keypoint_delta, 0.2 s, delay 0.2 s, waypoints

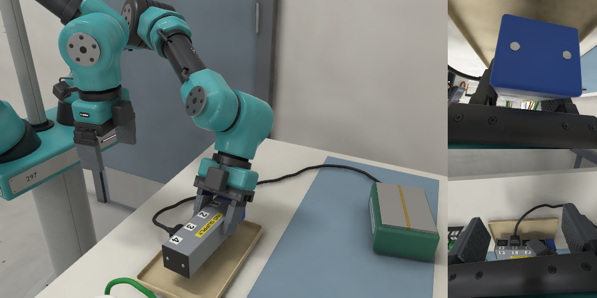R -205 334 628, 1 100 0, 34 0 94, 94. L -17 439 555, -27 85 -45, 85 -1 -52, 50. Camera 498, 0 47 88, 100 0 0

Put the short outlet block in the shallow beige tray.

R500500500499500500502501499 L500504500483500509515500489
